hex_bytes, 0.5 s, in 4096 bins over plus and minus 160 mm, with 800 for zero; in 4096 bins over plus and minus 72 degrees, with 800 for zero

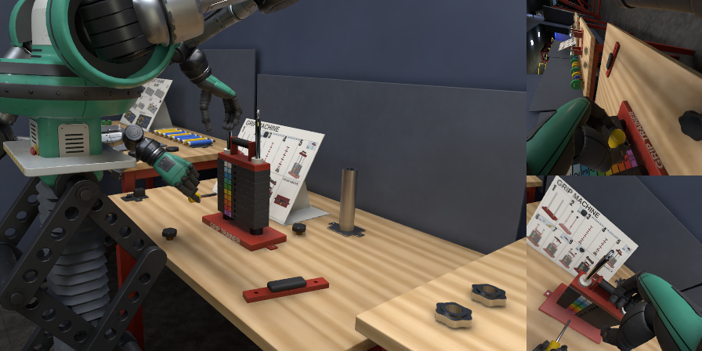R -116 172 1164, 0 100 0, 80 0 60, 36, tips 15 21 124, 21 73 125, 4 72 125, -12 73 121, -27 75 109. L -181 365 1146, 53 75 40, -60 -1 80, 10, tips 15 -29 124, 15 -62 125, 7 -45 63, -10 -43 56, -22 -41 51. Base. Camera 483, 0 25 97, 100 -2 0

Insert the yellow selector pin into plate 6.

8008008008008008009F78008008008008008008008008008008008008008008007C16C98208007FE80AFFF800800800800800800800800800800800800800800800800800800
